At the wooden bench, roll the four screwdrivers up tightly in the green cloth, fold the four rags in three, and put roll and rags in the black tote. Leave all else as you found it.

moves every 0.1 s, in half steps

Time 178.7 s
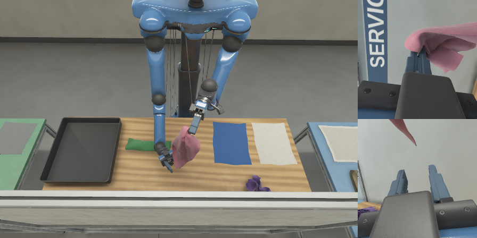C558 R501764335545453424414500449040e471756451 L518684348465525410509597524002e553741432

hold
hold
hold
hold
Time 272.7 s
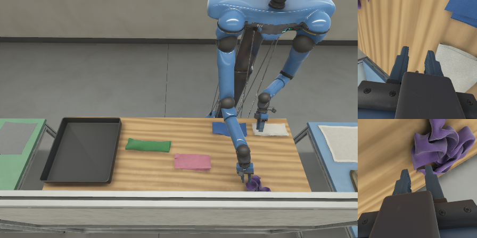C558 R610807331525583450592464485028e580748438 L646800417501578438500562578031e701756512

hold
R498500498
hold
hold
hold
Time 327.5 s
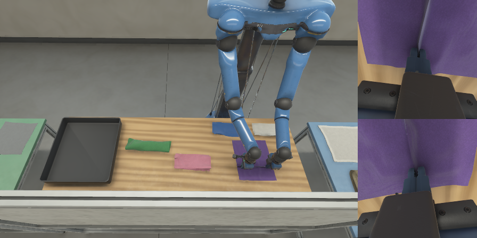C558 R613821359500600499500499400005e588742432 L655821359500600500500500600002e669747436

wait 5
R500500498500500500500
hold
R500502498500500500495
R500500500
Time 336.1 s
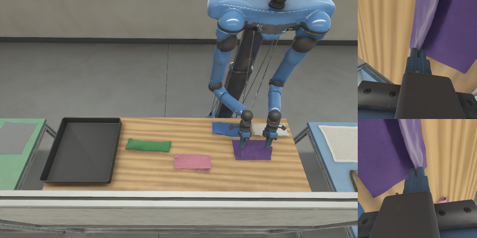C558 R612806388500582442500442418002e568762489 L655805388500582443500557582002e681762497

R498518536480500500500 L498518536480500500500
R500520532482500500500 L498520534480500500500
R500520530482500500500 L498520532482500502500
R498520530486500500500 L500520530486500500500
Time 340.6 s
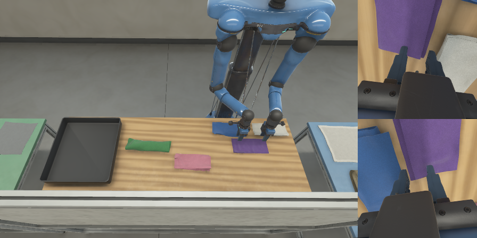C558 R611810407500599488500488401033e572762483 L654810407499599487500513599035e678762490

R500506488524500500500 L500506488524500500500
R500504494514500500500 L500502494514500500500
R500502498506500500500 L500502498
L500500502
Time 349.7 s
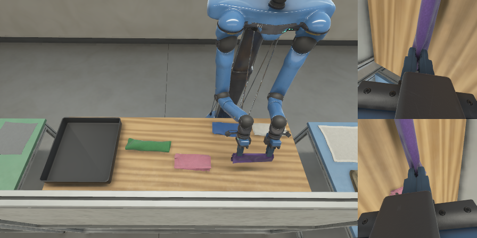C558 R596778362500588453500453412005e577758460 L640778362500589454499546589008e666757458

L500498502
R500500502
hold
hold
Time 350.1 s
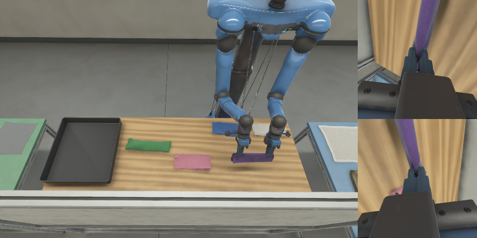C558 R596778362500588453500453412005e577758461 L640778362500589454499546589008e666757458

hold
hold
hold
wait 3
B500497500
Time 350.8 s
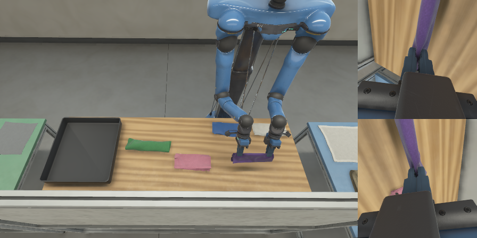C558 R596778362500588453500453412005e577758461 L640778362500589454499546589008e666757458

B500493500
B500489500
B500487500
L496498500500500498500 B500483500
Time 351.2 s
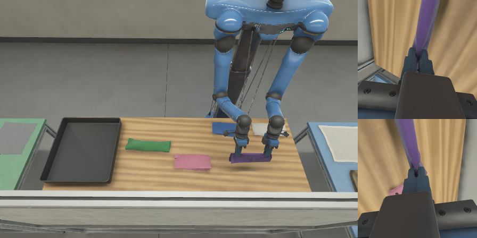C558 R592778362500588453500453412005e572758461 L636778362500589454499546589008e662757458

B499480500
B499477500
B500474500
B500470500
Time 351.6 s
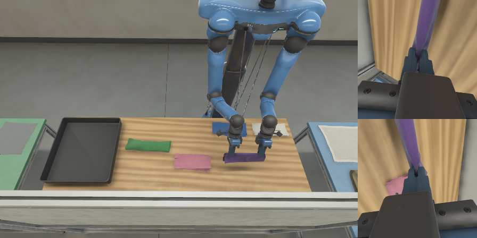C558 R582778363500588453500453412005e562758461 L626778363500589454500546589008e652757458

B500467500
B499465500
B499462500
B499460500
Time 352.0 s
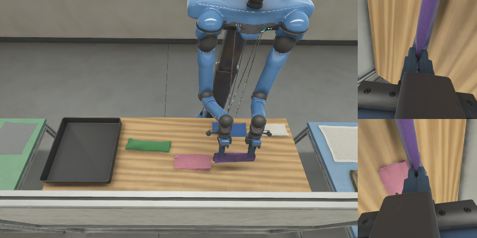C558 R566778363500588453500453412005e547758461 L610778363500589454500546589008e637757459

B500457500
B500454500
B500451500
B499450500
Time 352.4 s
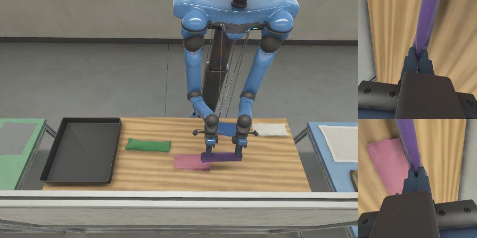C558 R546778363500588453500453412005e527758461 L590778363500589454499546589008e617757459

B499448500
B499446500
B499444500
B499442500
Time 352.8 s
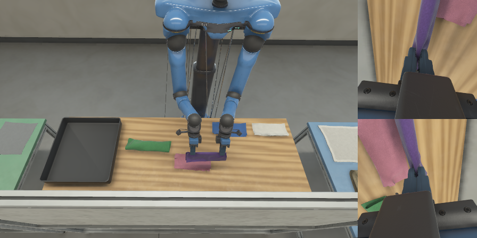C558 R522778363500588453500453412005e503758462 L567778363500589454500546589008e593757459

B500441500
B500439500
B499438500
B499437500
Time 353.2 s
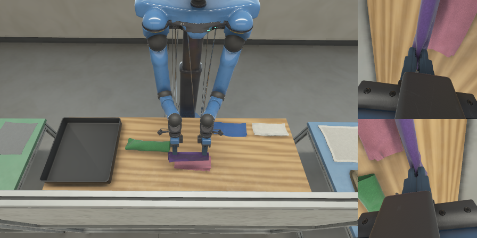C558 R495778363500588453500453412005e476758462 L540778363500589454500546589008e566757459

R500498502 B499437500
B499436500
B499436500
L500500500 B499435500
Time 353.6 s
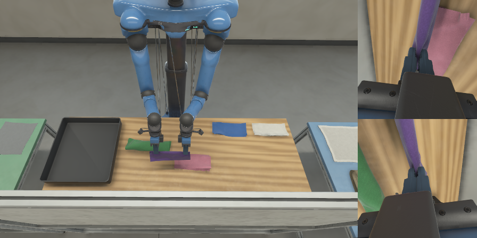C558 R467778364500588453500453412005e448758462 L511778364500589454500546589008e538757460

B499435500
B499435500
B500436500
B500436500
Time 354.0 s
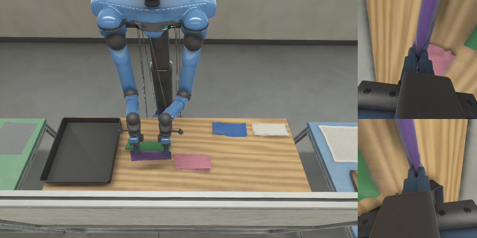C558 R438778364500588453500453412005e419758463 L483778364500589454500546589008e509757460

B499437500
B499438500
B499438500
B499439500
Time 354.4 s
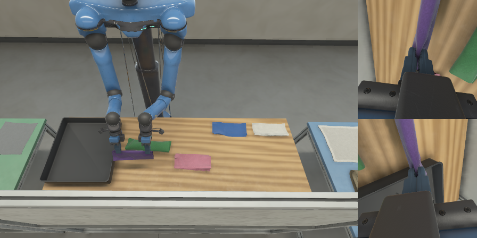C558 R411778365500588453500453412005e392758463 L455778365500589454500546589008e481757460

B499441500
B499443500
B500444500
B500446500
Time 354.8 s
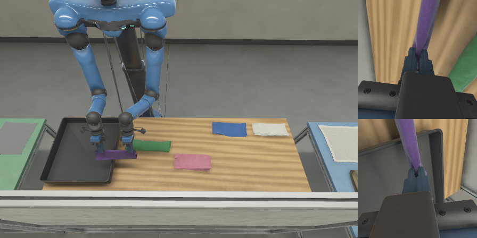C558 R385778365500588453500453412005e366758463 L429778365500589454500546589008e456757461

B499448500
B499450500
B499452500
B500455500
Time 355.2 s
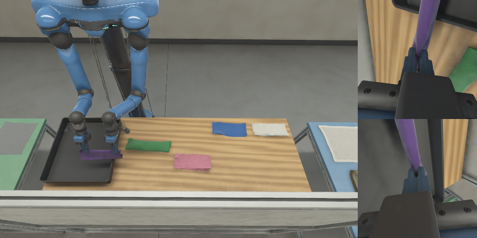C558 R363778365500588453500453412005e344758463 L407778365500589454500546589008e433757461

B500458500
B500460500
B499462500
B499465500
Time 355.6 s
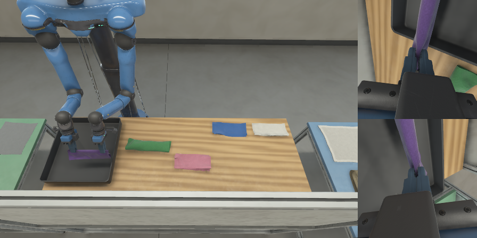C558 R345778365500588453500453412005e326758464 L389778365500589454500546589008e415757461

B499468500
B500471500
B500474500
B500478500
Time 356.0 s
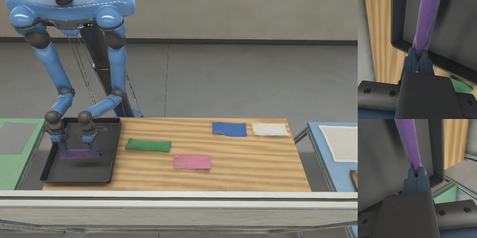C558 R332778366500588453500453412005e313758464 L376777366500589454500546589008e402757461

B500481500
B500484500
B500487501
B499490500
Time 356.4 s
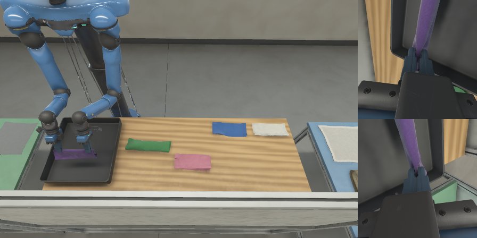C558 R325778365500588453500453412005e305758464 L369778365500589454500546589008e395757461

B500494500
hold
hold
hold
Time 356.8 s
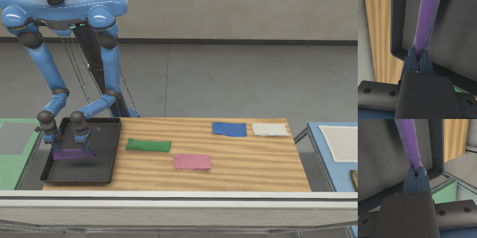C558 R323778366500588453500453412005e304758464 L367778366500589454500546589008e394757461

hold
hold
hold
hold
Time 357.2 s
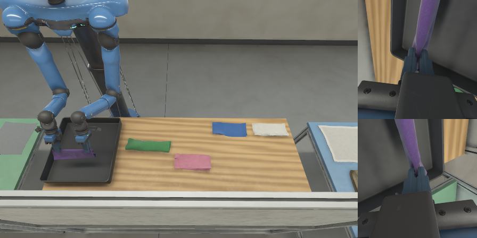C558 R323778365500588453500453412005e304758464 L367778365500589454499546589008e394757461

hold
hold
R500506496 L500506496
R498516490502500500500 L500516490502500500500
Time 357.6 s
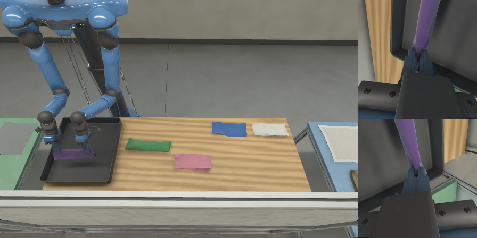C558 R323778365500588453500453412005e304758464 L367778365500589454499546589008e394757461

R496530480506500500500 L498532480504500500500
R496542470506500500500 L496544472506500500500
R496548468506500500500 L496548468508500500500
R498546472506500500500 L498546470508500500500
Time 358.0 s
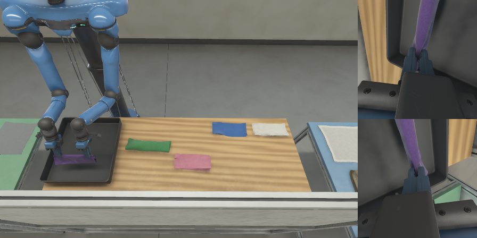C558 R322787360500590457500457410005e304757459 L366787360500591458500542591008e393755457

R498544478508500500500 L498544478506502500500
R498542480508500500500 L498540482506502500500
R500540484506500500500 L500540484506500500500
R500538486508500500500 L500540484508500500500
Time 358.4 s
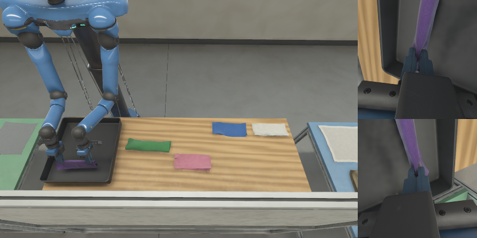C558 R322797355500593462500462407005e305755454 L366797355500593463500537593008e392753452

R500538488508500500500 L500538486508500500500
R500536488508500500500 L500534488508500500500
R500534496510500500500 L500534496510500500500
R500528504512500500500 L500528504512500500500
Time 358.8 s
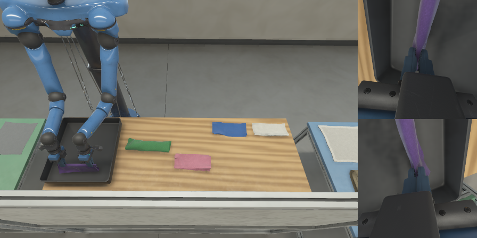C558 R322805353500595469500469405005e305752449 L366805352500595469500531595008e391750447

R500524516514500500500 L500526516514500500500
R500522526516500500500 L500522524516500500500
R500520530516500500500 L500518530516500500500
R500516530516500500500 L500516532516500500500
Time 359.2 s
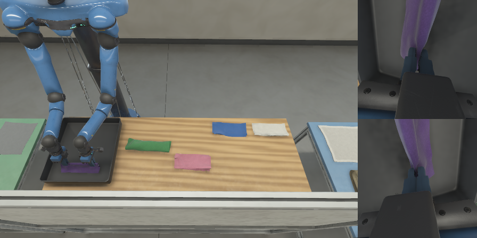C558 R322810357500598480500480402005e306752447 L366810357500598480500520598008e390749445

R500512530518500500500 L500514530518500500500
R500510528518500500500 L500510528518500500500
R500508528518500500500 L500508528518500500500
R498506528518500500500 L500506528516500500500
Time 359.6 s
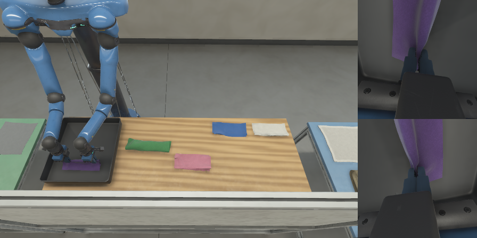C558 R322813363500600493500493400005e306751446 L366813363500600494500506600008e390748443

R498502522514500500500 L500502522512500500500
R500500514508500500500 L500500514508500500500
R500500508 L500500508
hold
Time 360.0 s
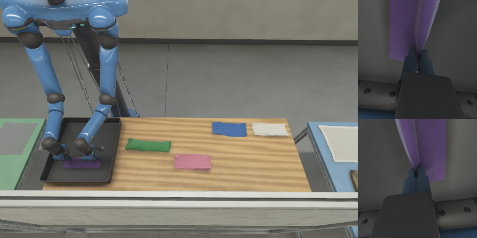C558 R322813367500600500500500400005e306750445 L366813367500600500500500600008e390748443

R500500500
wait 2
R500500498 L500500498
R500500494502500500500 L500500494502500500500
R500498488504502500500 L500498488
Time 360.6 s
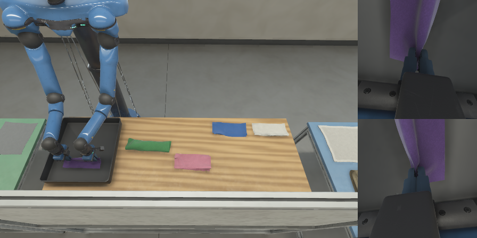C558 R322814366500600500500500400005e306750444 L366814366500600501500499600008e390747442

R500498484506502500500 L500498484504498500500
R500500484506500502500 L500500484506498500500
R500500486504500502500 L500502484506500500500
R500500486502500500500 L500502486
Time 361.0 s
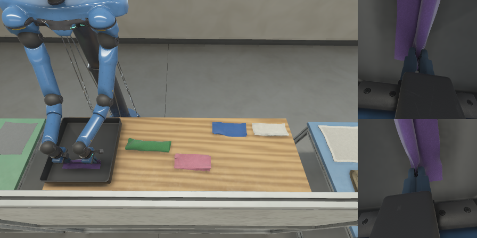C558 R322814363499600504500504400005e307746438 L366814363500600505500495600008e389743436

R500502488502500500500 L500500488
R500504490 L500504490
R500508492 L500506490
R500510490 L500510492
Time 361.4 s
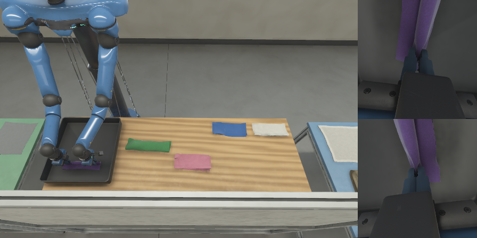C558 R322815360499600505500505400005e307743435 L366815360500600505500495600008e388740433

R500512490 L500510492
R500510494 L500508494
R500504498 L500506496
hold
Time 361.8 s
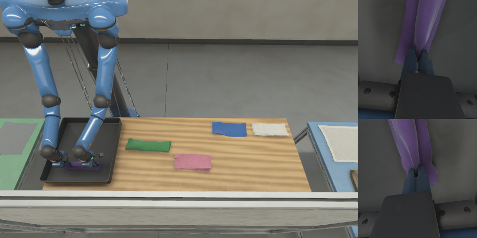C558 R322817359499600505500505400005e308742433 L366817359500600505500495600008e387738430

hold
hold
hold
hold
R500502502 L500500502
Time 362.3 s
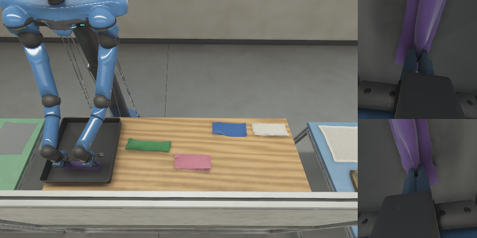C558 R322817359499600505500505400005e308742433 L366817359500600505500495600008e387738430

R500502506 L500500506
R500500512 L500500512
R500500516502500498500 L500500516502500500500
R500502516 L500502518
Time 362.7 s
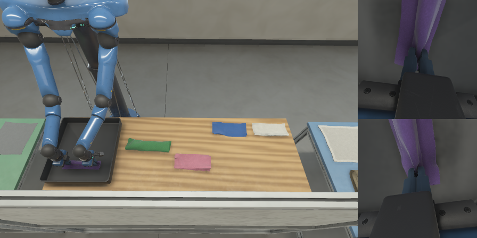C558 R322817361500600505500505400005e307743435 L366817361500600505500495600008e388740433

R498504516 L500502516
R498502516 L502502516
R500502516 L502502516
R500504516 L500502516
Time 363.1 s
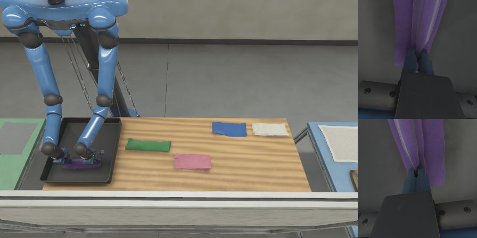C558 R322817364500600506500506400005e307746438 L366817364500600505500495600008e389743436

R500504516 L500502516
R498504516 L500502514
R498504512 L500504514
R500502510 L500502508
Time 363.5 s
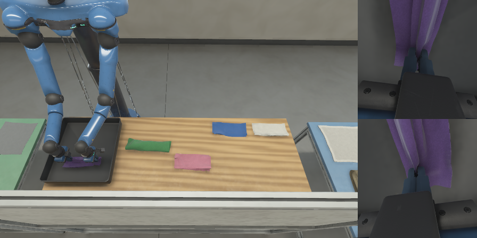C558 R322818367500600506500506400005e306748442 L366818368500600505500495600008e389746440

R500500506 L500502506
R500500502
hold
hold
R500498502 L500500500
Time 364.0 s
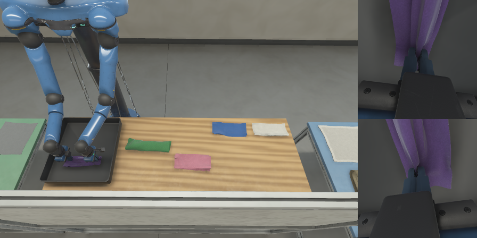C558 R322818368500600506500506400005e306749443 L366818368500600506500494600008e389746440

L500496502
R500498506 L500492504
R500496508498500500500 L500490506
R500498510 L500492508
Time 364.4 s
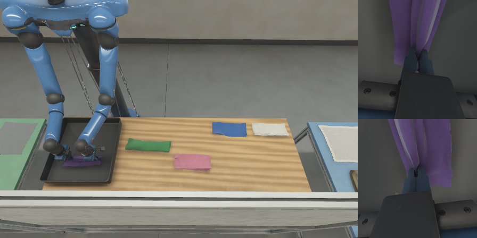C558 R322818369500600505500505400005e306750444 L366816369500600506500494600008e389747441

R500498512 L500496508
R500498512 L500498510
R500500510 L500500512
R500502512 L500500514
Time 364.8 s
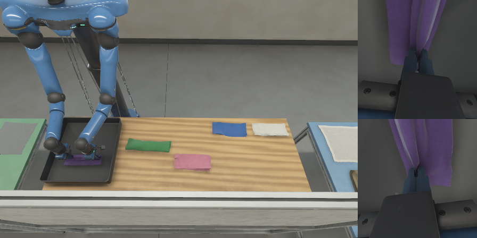C558 R322818372500600505500505400005e306751447 L366816371500600506500494600008e390748444

R500500514 L500500514
R500500514 L500502518
R500500514 L500502518
R500500510 L502500514
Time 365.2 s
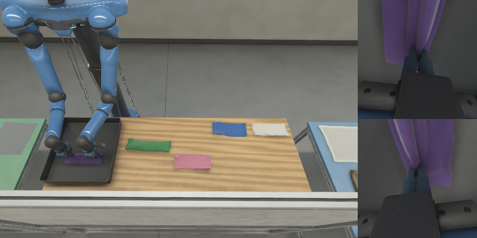C558 R322818375500600505500505400005e305753450 L366817375500600505500495600008e391751447

R500500506 L502500510
R500500504
hold
hold
hold
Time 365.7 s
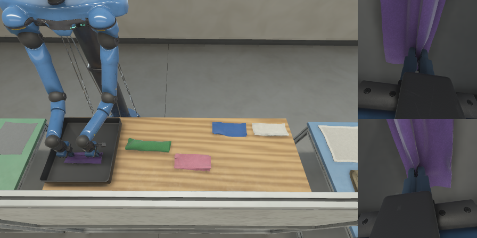C558 R322818375500600505500505400005e305753451 L366817376500600506500494600008e391751448

R500500500 L500500500
R500502502498500502500 L500502500498500500500
R500504502496500502500 L500504502496500500500
R500504502494500500500 L500506504494500500500
R500502502 L500508502494500500500
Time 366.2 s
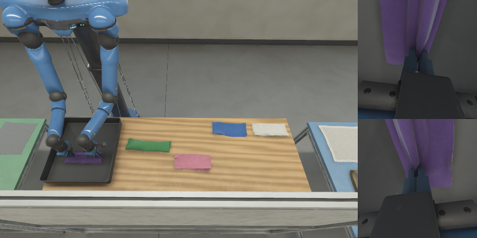C558 R322819376500600502500502400005e305754452 L366817376500600503500497600008e391752450

R500502502496500500500 L500510502496502500500
L500506502496502500500
hold
L500502500
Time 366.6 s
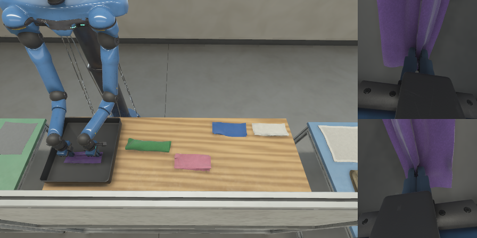C558 R322819376500600500500500400005e305755454 L366819376500600500501500600008e392753452

hold
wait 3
R500504500
R500506500 L500502502
R500506500
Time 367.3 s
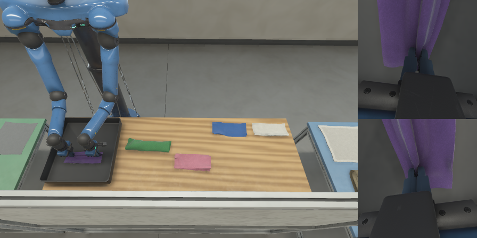C558 R322819376500600500500500400005e305755453 L366819376500600500501500600008e392753452

R500506500
L500500500
R500506500500500500516 L500500500500500500511
hold
R500504500 L500502498
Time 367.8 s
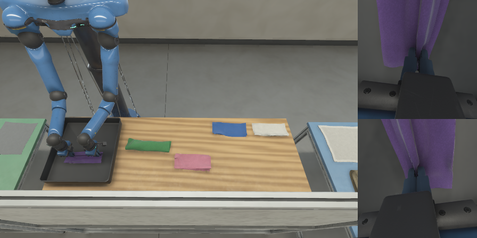C558 R322820376500600500500500400005e305755453 L366819377500600500501500600008e392753452

hold
hold
hold
R500500502500500500512 L500500500500498502512
